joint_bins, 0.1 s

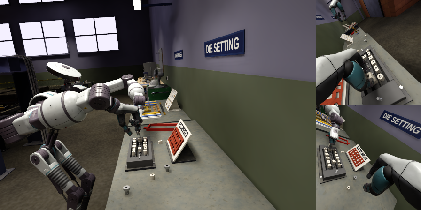R joints 122 69 -77 75 123 -73 -49, 774 -505 1183, 12 16 -98, 58 79 20, 9, tips 21 37 153, 24 80 155, 8 54 93. L joints 134 40 -114 111 110 -35 -19, 651 -11 986, 0 -4 -100, -21 98 -4, 9, tips 22 -36 153, 24 -75 155, 9 -55 79. Torso joints 430. Base. Camera 1060 -1370 1497, -17 96 -22, 98 16 -8

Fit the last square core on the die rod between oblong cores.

128 128 128 128 128 128 128 21 128 128 128 128 128 128 128 128 128 126 123 127 124 124 131 134 0 128 128 128 128 128 128 128 128 128 128 128 128 128
